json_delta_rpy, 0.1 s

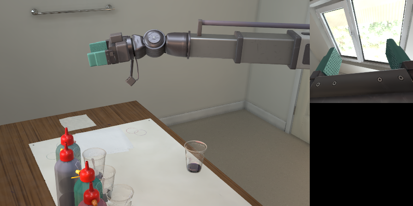R 775 -409 558, 91 -37 -17, 38 93 0, 94. Base. Camera 1128 617 876, -44 -80 -40, -88 47 3

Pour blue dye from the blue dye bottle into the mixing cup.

{"arm": {"position": {"x": 0.0, "y": 0.0, "z": -4.6}}}
